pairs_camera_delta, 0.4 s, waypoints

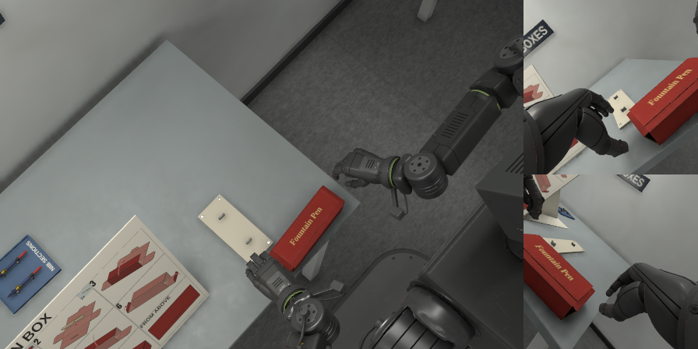R 170 12 1464, -29 27 92, -86 -50 -12, 6, tips 13 26 105, 13 53 105, 5 37 62, -8 33 55, -18 33 49. L 22 193 1408, -9 6 99, 68 73 2, 52, tips 12 -7 105, 17 -71 106, 4 -72 106, -10 -73 103, -23 -74 92. Base. Camera 1467, -1 -32 -95

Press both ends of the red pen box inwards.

R: position x=-2 y=+19 z=+31 rotation rx=+1.2 ry=+4.6 rz=+3.5 grip=-6 thumb thumb_x=+0 thumb_y=+2 thumb_z=+0 index index_x=+0 index_y=-2 index_z=+0 middle middle_x=+0 middle_y=+0 middle_z=+1 ring ring_x=-1 ring_y=+0 ring_z=+0 little little_x=+0 little_y=+0 little_z=+1 | L: position x=+7 y=+9 z=+32 rotation rx=-2.3 ry=-1.7 rz=-1.7 grip=-33 thumb thumb_x=+0 thumb_y=-17 thumb_z=+0 index index_x=+0 index_y=+18 index_z=+0 middle middle_x=+0 middle_y=+20 middle_z=+0 ring ring_x=+0 ring_y=+20 ring_z=+0 little little_x=+0 little_y=+19 little_z=+0 | base forward=+0 left=+0 turn_left=+0.0
